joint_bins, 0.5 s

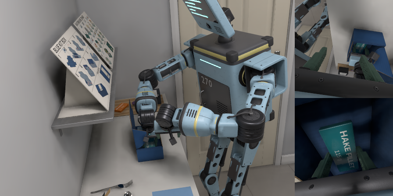R joints 82 11 -97 77 75 -92 -1, 448 -72 892, -6 -25 -97, 94 -34 3, 58. L joints 87 43 -82 96 -66 78 -67, 425 127 1052, -25 -50 -83, 89 -45 0, 80. Torso joints 517. Base. Camera 881 1090 1759, -33 -84 -43, -91 41 -11

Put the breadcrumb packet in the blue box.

127 128 128 128 128 128 128 163 128 128 128 128 128 128 128 185 128 128 128 128
